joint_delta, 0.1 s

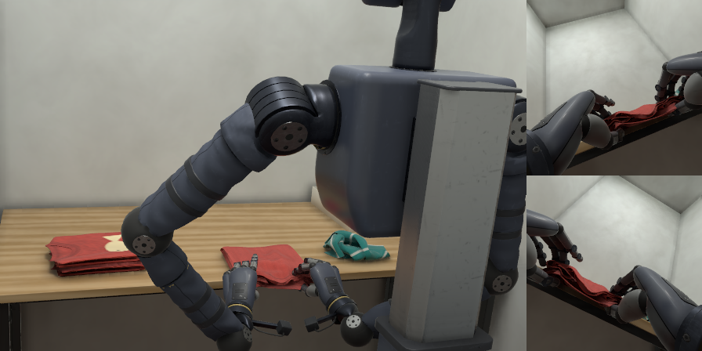R joints 5 14 -75 76 -110 -74 130, 402 22 7, 92 21 -34, 34 0 94, 10, tips 15 31 125, 21 56 126, 4 57 126, -12 57 122, -28 52 110. L joints 29 40 -110 83 84 90 -27, 402 137 7, 85 -43 -30, -34 0 -94, 35, tips 15 -29 125, 21 -100 126, 4 -58 126, -12 -60 122, -28 -52 109. Torso joints 731. Base. Camera -906 589 610, 92 -32 -24, -31 -95 7

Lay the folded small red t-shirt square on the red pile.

R499500500500500500500490t500506499i500492498m500493499r500494499l500496500 L499500500500500500500493t500496500i500496498m500507499r500505499l501503500 B500500500
